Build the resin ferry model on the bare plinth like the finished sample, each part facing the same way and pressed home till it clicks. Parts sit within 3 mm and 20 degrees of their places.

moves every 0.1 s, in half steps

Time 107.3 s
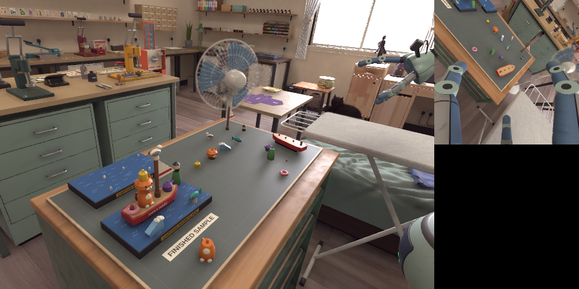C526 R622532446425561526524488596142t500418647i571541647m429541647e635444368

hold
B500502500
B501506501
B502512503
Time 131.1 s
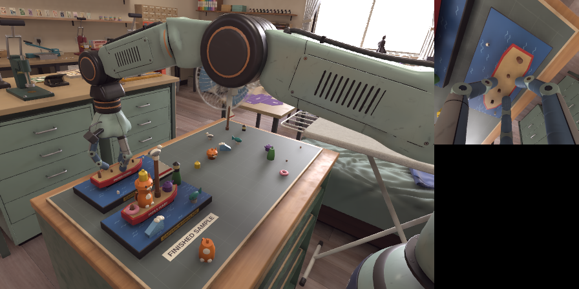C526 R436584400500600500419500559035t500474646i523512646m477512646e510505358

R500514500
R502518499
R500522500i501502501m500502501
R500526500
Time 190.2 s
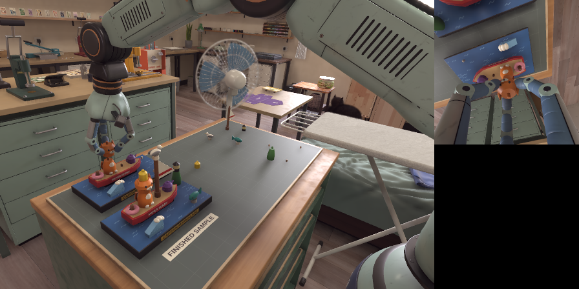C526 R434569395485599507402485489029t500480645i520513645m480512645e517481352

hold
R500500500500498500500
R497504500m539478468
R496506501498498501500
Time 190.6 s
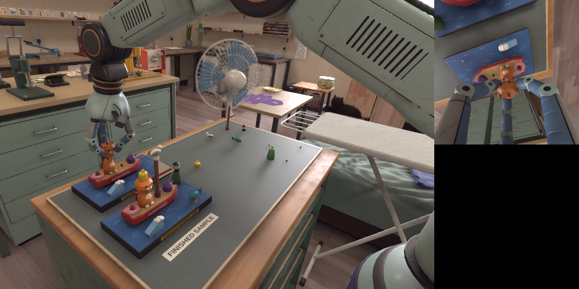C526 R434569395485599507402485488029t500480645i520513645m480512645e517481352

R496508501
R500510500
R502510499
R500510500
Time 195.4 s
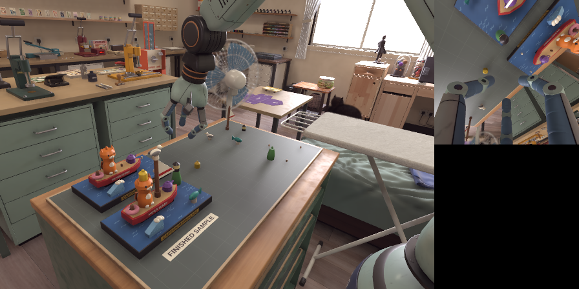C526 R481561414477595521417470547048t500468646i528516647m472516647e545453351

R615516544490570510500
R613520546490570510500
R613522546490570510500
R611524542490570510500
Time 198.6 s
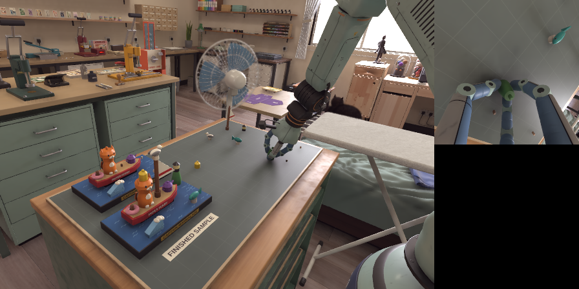C526 R552594448475591532540480589018t500481646i513508646m486509646e573464381

Ri472483478m529482478
hold
hold
R483484497499498498500
R462468493499494498500
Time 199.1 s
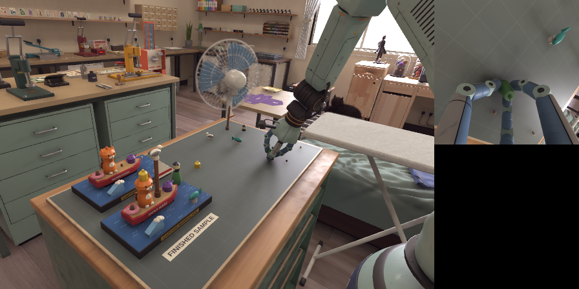C526 R551593447475592532539480590018t500481646i513508646m486509646e572464380

R430468487498484497500
R401478481496474495500
R386482480496468495500m528481478
R383484480496466495500
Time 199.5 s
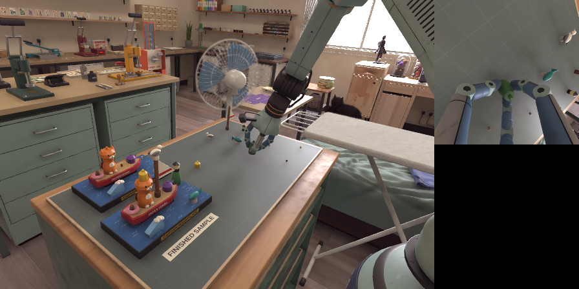C526 R531587444473593525523480595018t500481646i513508646m486509646e564462375

R385488478496468495500t500525485i470482476m530480476
R385490478498468497500t500524487i472483478m528481478
R382492478496466498500
R383494480496466498500t500525485i470482476m530480476
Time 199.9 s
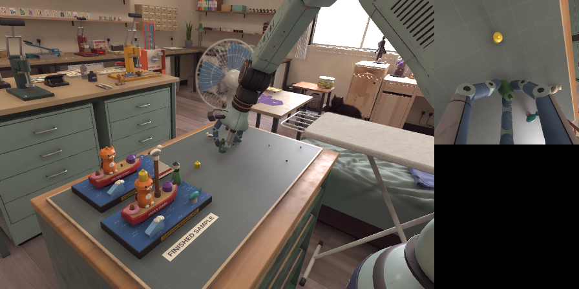C526 R505585438471594516498483598018t500481646i513508646m485509646e552466373

R383494480497468500500
R382494478498468501500t500527484i469481474m531479474
R382496478497466502500t500528482i467480471m533478471
R382498478498466504500t500530481i466479469m534477469
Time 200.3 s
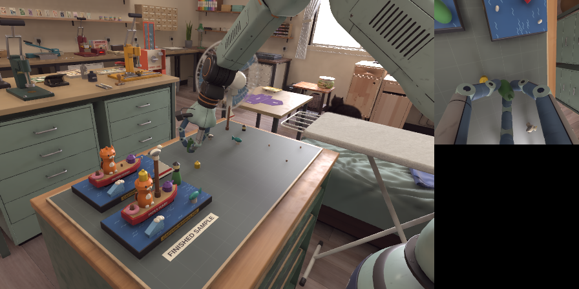C526 R480583433469595507474485595018t500481645i513508646m485509646e541473373

R383500480498468504500t500531480i465479467m536476467
R387502479498470504500t500532478i463478465m537475464
R400504482500472503500
R415506486501476504500
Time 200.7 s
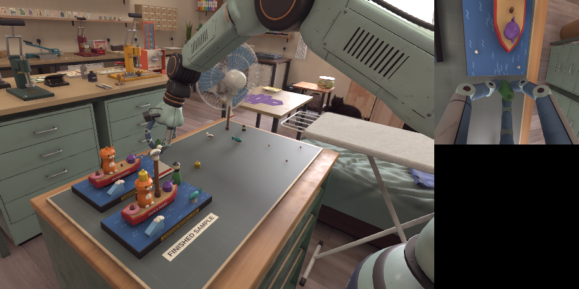C526 R455584428467595498453485587018t500481645i512508645m485509646e530487373

R434508489501484504500
R454510492500492503500
R476506495
hold
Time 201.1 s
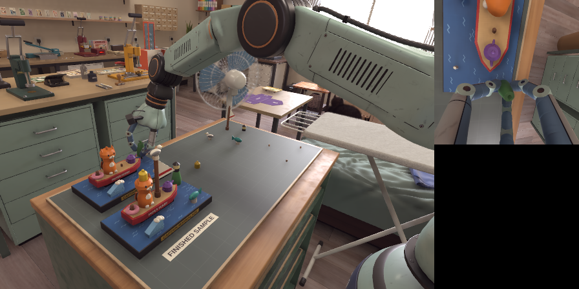C526 R445585426466594496446485583018t500481645i512508645m485509646e525496373

hold
hold
R500500500
hold
R500502503502500499500
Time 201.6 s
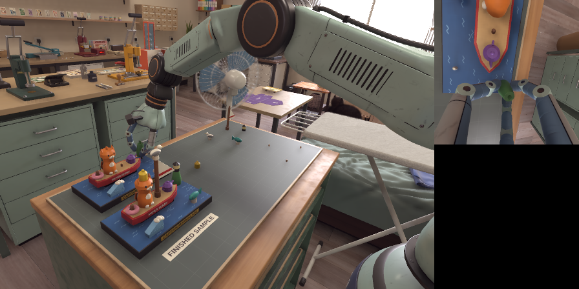C526 R445585426466594496446484583018t500481645i512508645m485509646e525496373

R501506504506500498500
R501508502i464477466
R500508500502500499500
R500510500
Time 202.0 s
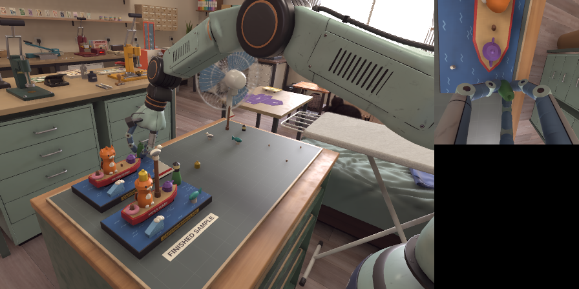C526 R445587426467594498446483582018t500481645i512508645m485509646e524496372

R500510500
R500510500
R500510500
R500510500
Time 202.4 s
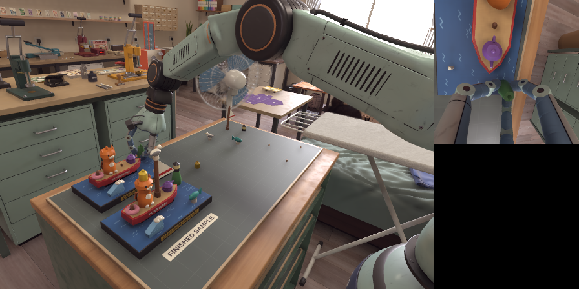C526 R445588426467594498446483582018t500481645i512508645m485509646e524497373

R500514500
R500518500
R500520500t500532479i465478467m536474464
R498524501
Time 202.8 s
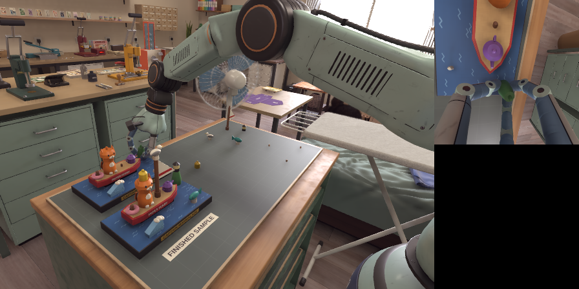C526 R445589426467594498446482582018t500481645i512508645m486509645e524497373

R498528501
R498532501i463478464m538478465
R498534501
R497538500
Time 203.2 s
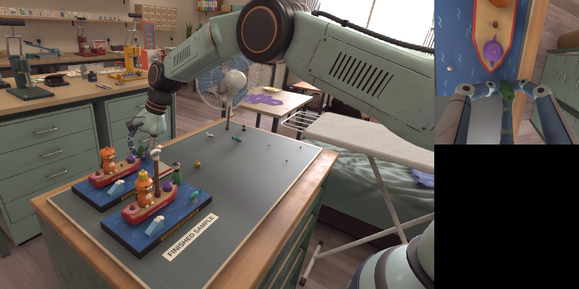C526 R445589426466594498446482582017t500481645i512508645m486509645e524498373

R497542500
R497504502499500498500
hold
hold
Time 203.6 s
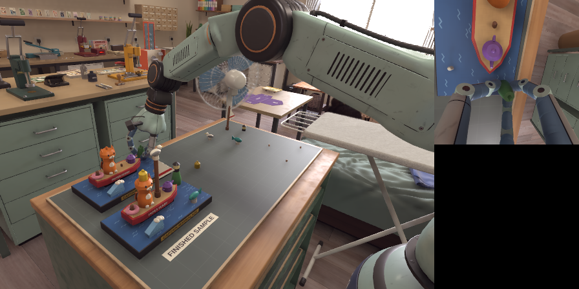C526 R445589426467594498446483583017t500481645i512507645m486509645e524497373

Ri463479466
hold
hold
R500502500500498500500
R500500500
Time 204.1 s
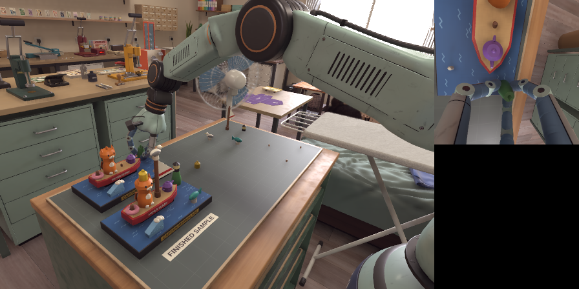C526 R445589426467594498446483582017t500481645i512508645m486509645e524497373

R498500501
hold
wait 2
Rt500518492i479487486m522487486
Rt500499500i499500500m501500500
